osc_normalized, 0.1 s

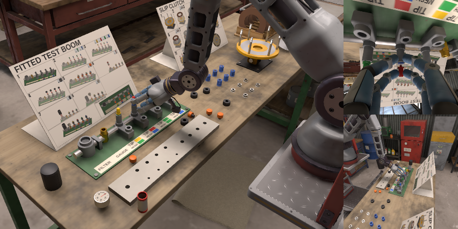R 831 56 900, 74 20 -65, -25 97 1, 7, tips 18 -11 146, 18 11 147, -18 12 147, -18 -12 147. Base. Camera 162 734 1576, 48 -63 -61, -78 -63 3

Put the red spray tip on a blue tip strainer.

[-0.002, 0.000, -0.013, 0.000, 0.000, 0.000, 0.90, 0.000, 0.000, 0.000, 0.000, 0.000, 0.000, 0.000, 0.000, 0.000, 0.000, 0.000, 0.000, 0.000, 0.000, 0.000]
